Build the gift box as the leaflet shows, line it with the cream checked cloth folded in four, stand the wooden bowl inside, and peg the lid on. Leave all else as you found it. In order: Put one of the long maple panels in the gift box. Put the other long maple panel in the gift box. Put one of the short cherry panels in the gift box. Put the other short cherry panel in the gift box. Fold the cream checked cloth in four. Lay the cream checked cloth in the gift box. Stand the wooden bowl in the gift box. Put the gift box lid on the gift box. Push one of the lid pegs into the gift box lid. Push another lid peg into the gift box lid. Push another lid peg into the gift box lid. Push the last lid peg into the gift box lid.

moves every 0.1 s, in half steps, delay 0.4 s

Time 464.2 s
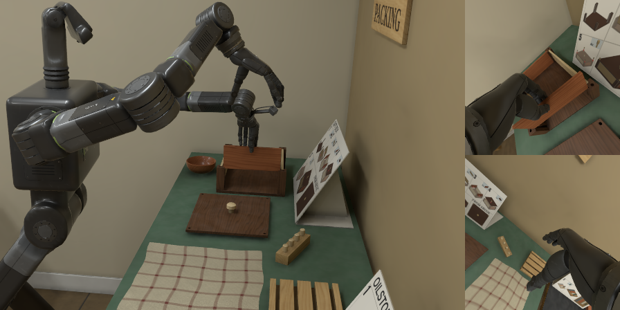C518 R516568572500600500600500503096t515488623i521606624m504606625r487607622l472604602e459556509 L522643706502600501478501402003t515464625i521446626m504446626r487450622l472450609e442601710

L498518498
L498542498
L498562496500502502500
L498564496
L498560498502500500500
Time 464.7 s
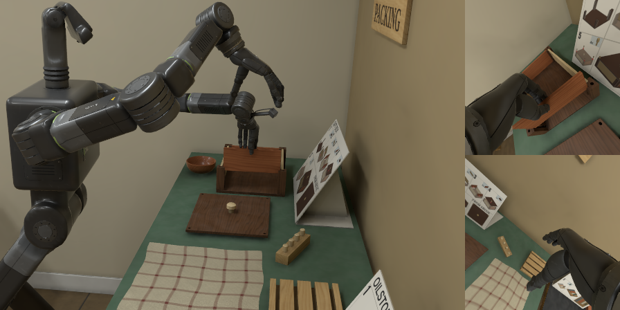C518 R516568572500600500600500503096t515488623i521606624m504606625r487607622l472604602e459556509 L522644706502600501478501402003t515464625i521446626m504446626r487450622l472450609e442602710

L498548498
L498530496
L498518498
L498506498
hold
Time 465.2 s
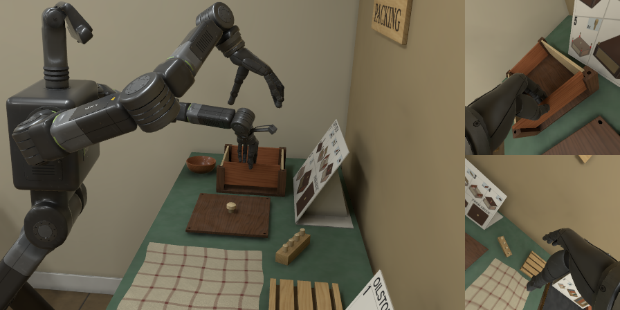C518 R516568572500600500600500503096t515488623i521606624m504606625r487607622l472604602e459556509 L522661706501600502477502403003t515464625i521446626m504446626r487450622l472450609e441609708

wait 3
Lt499487496i499511496r501503499
Lt500496499i500504499r500501500
Lt500501500i500499500m500499500r500499500l500499500
Lt500501500i500499500m500498500r500499500l500498500
Lt500501500i500498500m500497500r500498500l500497500
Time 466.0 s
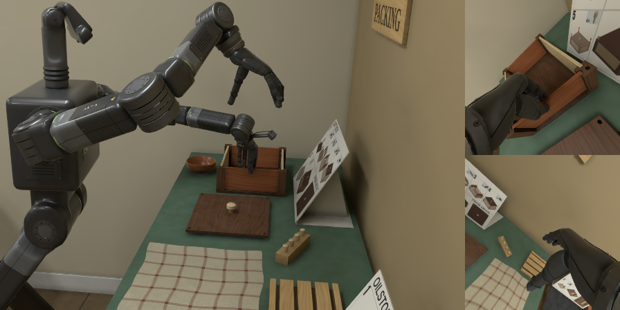C518 R516568572500600500600500503096t515488623i521606624m504606625r487607622l472604602e459556509 L522663706502600502478502403005t515465625i521445626m504446626r487449622l472450609e441610708

Lt500502500i500498500m500497500r500497500l500497500
Lt500505499i500491500m500493500r500493499l500495500
Lt500505499i500492499m500493500r500491499l500489500
Lt500502500i500495499r500492499
Lr500494500l500493500
L498494498t500499500l500496500
L498478498t500499500e504486502
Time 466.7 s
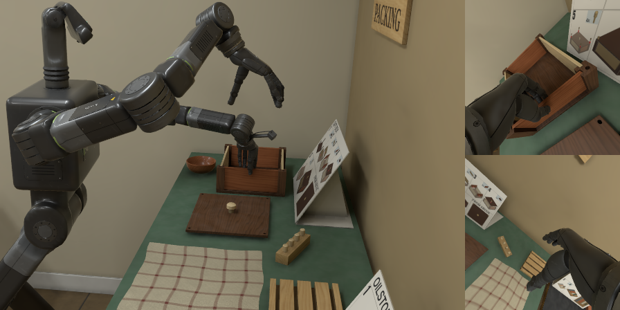C518 R516568572500600500600500503096t515488623i521606624m504606625r487607622l472604602e459556509 L522663706502600502478502403017t515470624i521437626m503439625r487442621l472442609e441610708

L498460498e502478506
L498450500
L498454500
L498468498
hold
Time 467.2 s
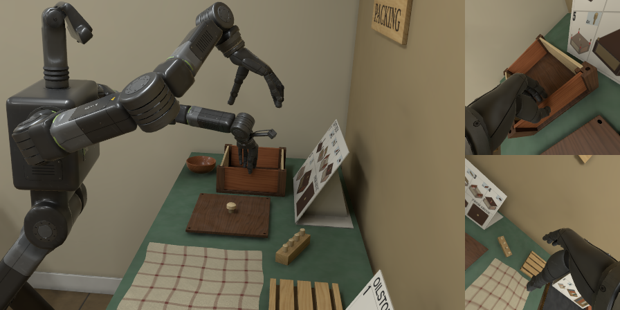C518 R516568572500600500600500503096t515488623i521606624m504606625r487607622l472604602e459556509 L522661706502600502478502403019t515470624i521436625m503436626r487436621l472434609e441609708

L498496498
hold
hold
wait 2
Lt499504501i499494502m501504497r500501500
Lt499517502i498480503m501515485r501511493l502505498
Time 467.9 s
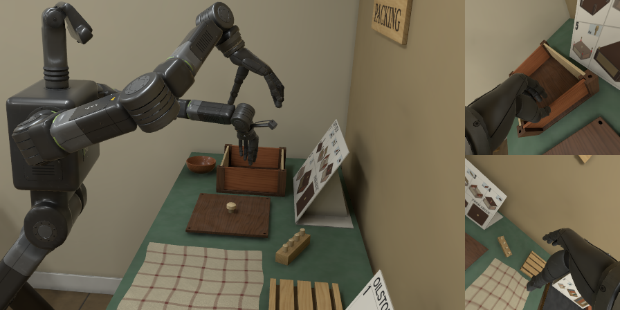C518 R516568572500600500600500503096t515488623i521606624m504606625r487607622l472604602e459556509 L522654706502600502478502403019t515470625i521436625m503436626r487436621l472434609e441606709

Lt500531501i496468501m502518468r502524473l506519488
Lt501533499i495468497m502514459r502522458l508528468
Lt501526496i496479495m501505467r502511460l504519458
Lm500500483r500501476l501506469
Lm500500493r500498488l500498485
Lr500499495l500500496
Lr500499497l500500498
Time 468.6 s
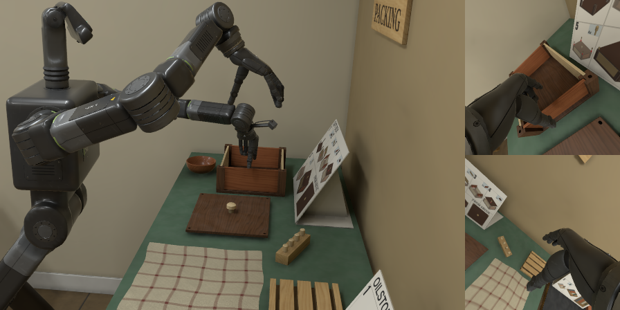C518 R516568572500600500600500503096t515488623i521606624m504606625r487607622l472604602e459556509 L522654706502600502478502403059t515503626i517401626m506457586r489461585l479460586e441606709

Rm500498500 Ll500500498
Ri498500500m500481499r500489501l500498501 Lr500500499
Ri496500500m500456485r500458494l502476507 Ll500500498
Ri495500500m502445462r502437467l506446496
Rm502460457r503450448l507440468
Ri498500500m502483470l505462455
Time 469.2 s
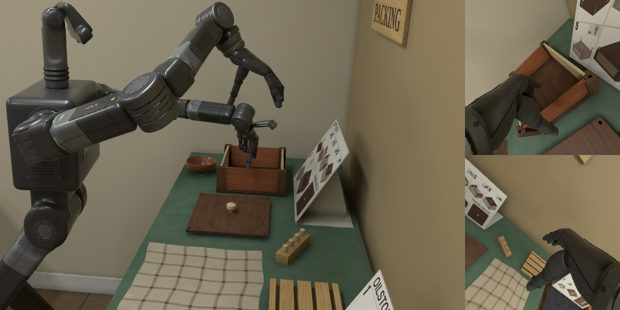C518 R516568572500600500600500503096t515488623i521606624m504606625r487607622l472604602e459556509 L522654706502600502478502403070t515512623i515399625m506457574r490460567l478461562e441606709

Rl501489465
Rm500499494l500500486
Rm500500495r500501495l500501494
hold
R496500500502500500500r500500498
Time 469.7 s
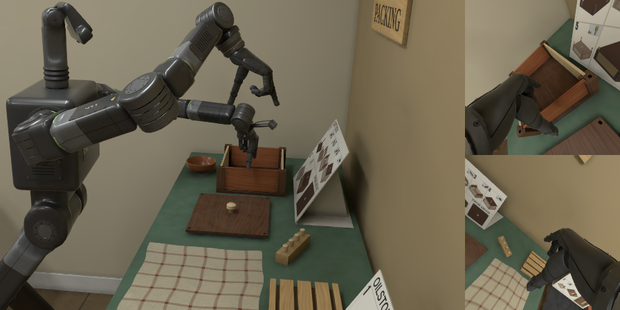C518 R516568572500600500600500503072t515488623i516605624m506544580r490539572l479537570e459556509 L522654706502600502478502403070t515512623i515398625m506457574r490460566l478461560e441606709

R494502502504500502500r500500499
R492504508508502504500
R490506512512504508500e500498500
R486510520518504510500e498498496
R483512524522506513500e498498496
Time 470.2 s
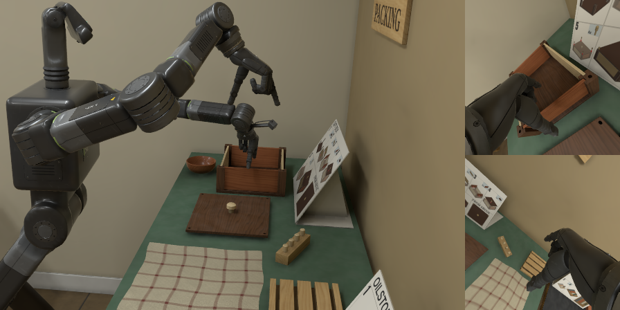C518 R516568573500600500600500503072t515488623i515606624m506544574r490540567l479539560e459556509 L522654706502600502478502403070t515512623i515398625m506457574r490460566l478461560e441606709

R479516528526508517500e500504496
R477514535530510521500e500504496
R471514539535512525500e500506494
R467512541537514529500e500506494
R463512545539518535500e500506494
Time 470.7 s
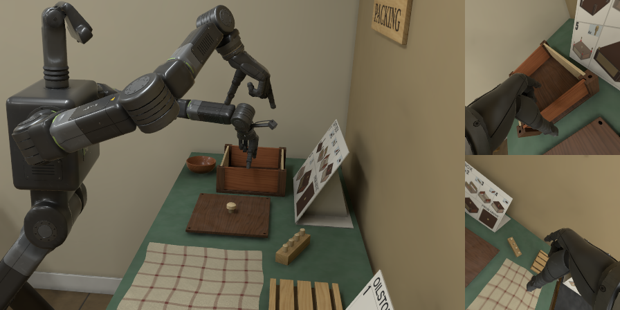C518 R513571578492599514600508500072t515488623i515606624m506544574r490540566l479539560e459556508 L522654706502600502478502403070t515512623i515398625m506457574r490460566l478461560e441606709

R461508547541520541500e500506494
R457502549543524547500e500508492
R455496549545528553500e500510490
R455490547545532561500e500510490
R459484545544536569500e498508490
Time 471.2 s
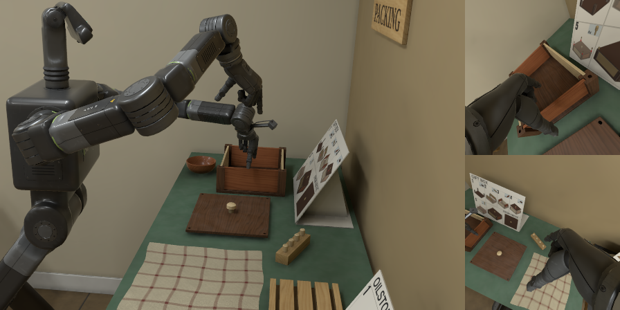C518 R506574589475587542595530495072t515488623i515606624m506544574r490540566l479539560e459557506 L522654706502600502478502403070t515512623i515398625m506457574r490460566l478461560e441606709

R461478543542538575500e498508490
R467472539540540581500e498510488
R475466533538542591500e498512486
R485462526536546599500e498512486
R493458522532546607500e498510488
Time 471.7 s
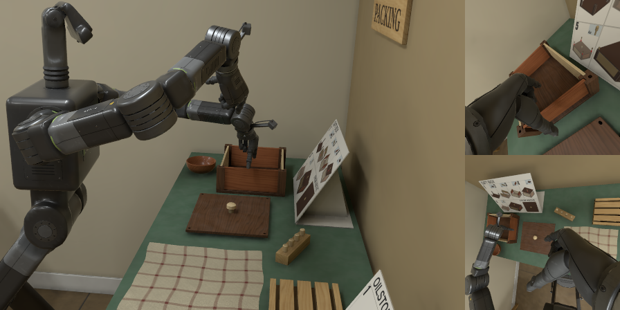C518 R495571604458546578568573493072t515488623i515606624m506544574r490540566l479539560e459559504 L522654706502600502478502403070t515512623i515398625m506457574r490460566l478461560e441606709

R502460516531544613500e498512488
R514462510529542621500e498512488
R526468501525540627500e498514486
R534472497523538634500e498512488
R546476493525536635500e498512488
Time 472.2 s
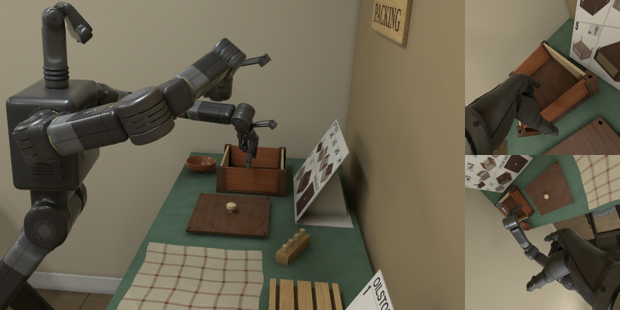C518 R491561613481489597495599510072t515488623i515606624m506544574r490540566l479539560e458561501 L522654706502600502478502403070t515512623i515398625m506457574r490460566l478461560e441605709

R558472493529538633500e498512490
R570462494535542621500e500506496
R572456496534544599500
R570452496530546573500
R564456495525548557500
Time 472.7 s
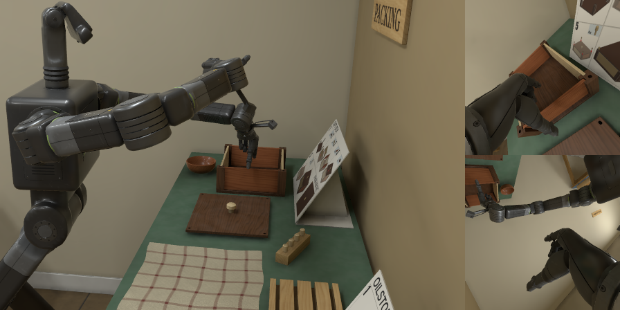C518 R501553614540478589420538546072t515488623i515606624m506544574r490540566l479539560e457563498 L522654706502600502478502403070t515512623i515398625m506457574r490460566l478461560e441606709

R556462489521548550500
R548472483517546548500
R540480479513544544500e504490516
R533486473509544540500e506492518
R527488469505544536500e506492518
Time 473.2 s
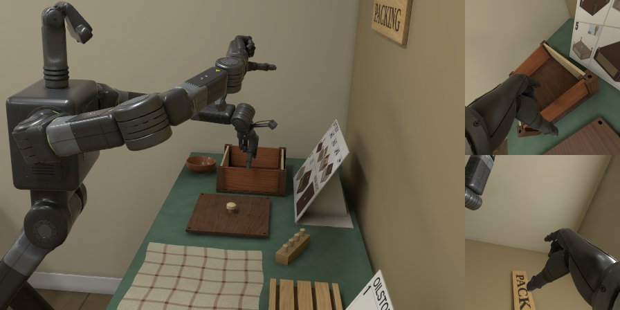C518 R521545612578505562445460573072t515488623i515606624m506544574r490540566l479539560e457563499 L522654706502600502478502403070t515512623i515397625m506457574r490460566l478461560e441605709

R521488464503544532500e504486518
R513490460501542528500e502484518
R507492456499542526500e502486518
R499492456497540524500e500482518
R493494454497538524500e500482518
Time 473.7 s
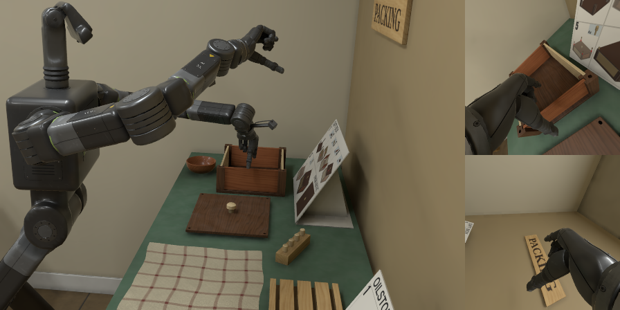C518 R532542606589533531495439579072t515488623i515606624m506544574r490540566l479539560e459561503 L522654706502600502478502403070t515512623i515397625m506457574r490460566l478461560e441605709

R489498452497536526500e498482516
R487506450501536530500e500484516
R485520450507534536500e500488512
R483534452515536544500
R481548452521536550500
